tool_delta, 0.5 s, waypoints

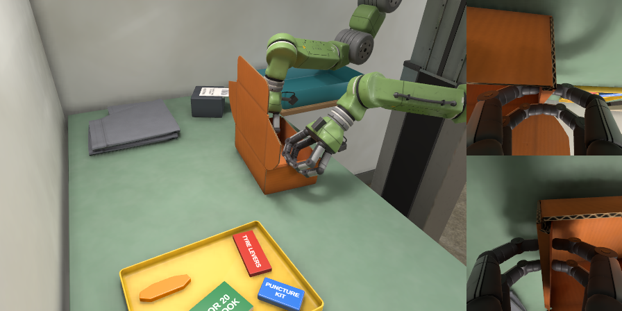R 75 499 889, -21 97 -7, 31 0 -95, 14, tips 19 -12 125, 18 18 128, -18 18 128, -18 -11 128. L 141 472 675, -68 69 -25, 39 4 -92, 5, tips 18 8 129, 18 -13 128, -18 -7 130, -18 3 130. Base. Camera 540, 0 54 84, 100 0 0

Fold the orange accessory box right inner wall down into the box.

R491497475500458500486t500502499i500499500m500498499r500504498 L506499503499501499495t500490493i500515490m500521486r500480486 B500500500
